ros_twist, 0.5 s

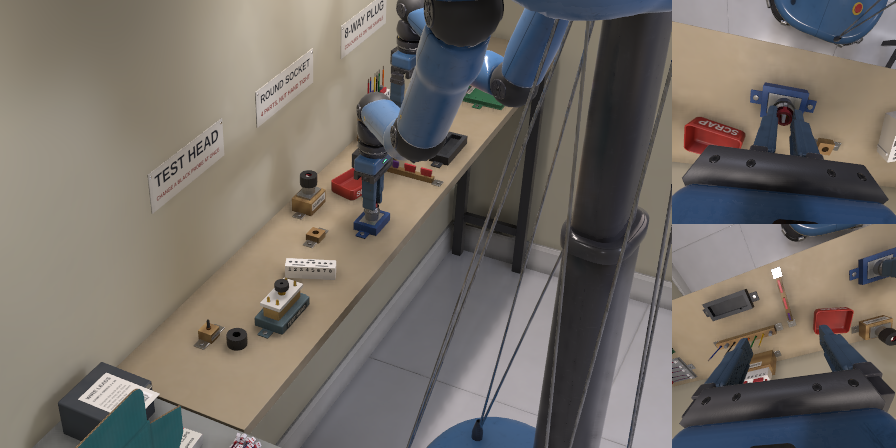R 492 -350 201, 0 0 -100, 0 100 0, 94. L 438 -116 66, 1 0 -100, -12 99 0, 21. Base. Camera -605 1550 1321, 47 -69 -56, -82 -57 0

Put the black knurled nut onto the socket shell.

right_twist: {linear: {x: 0.000, y: 0.000, z: 0.000}, angular: {x: 0.00, y: 0.00, z: 0.00}}
right_gripper: {position: 0.094}
left_twist: {linear: {x: 0.001, y: 0.009, z: 0.020}, angular: {x: 0.00, y: 0.00, z: 0.01}}
left_gripper: {position: 0.036}
cmd_vel: {linear: {x: 0.000, y: 0.000}, angular: {z: 0.000}}
